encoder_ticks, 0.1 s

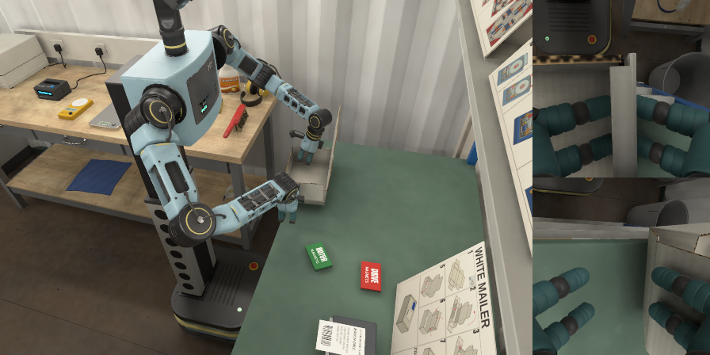R joints 39 42 -74 104 67 -56 -39, 376 -49 926, -2 47 -88, -4 88 48, 50, tips 19 -34 119, 19 33 119, -19 33 119, -19 -33 119. L joints 21 42 -47 88 54 -92 -59, 360 273 866, -30 1 -95, -1 100 2, 6, tips 19 11 109, 19 -11 108, -19 -11 106, -19 12 108. Torso joints 874. Base. Camera 563 -888 1846, -22 71 -67, 97 25 -6
2491,2527,1202,3229,2814,1409,1602,50,19,-34,119,19,33,119,-19,33,119,-19,-33,119,2290,2528,1517,3045,2660,1005,1380,6,19,11,109,19,-11,108,-19,-11,106,-19,12,108,874,0,0,2048

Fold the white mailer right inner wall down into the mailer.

2501,2446,1194,3195,2799,1423,1635,20,19,-20,113,19,12,110,-19,11,110,-19,-12,110,2293,2521,1514,3030,2661,1003,1374,3,19,10,108,19,-9,106,-19,-11,106,-19,11,108,874,0,0,2048
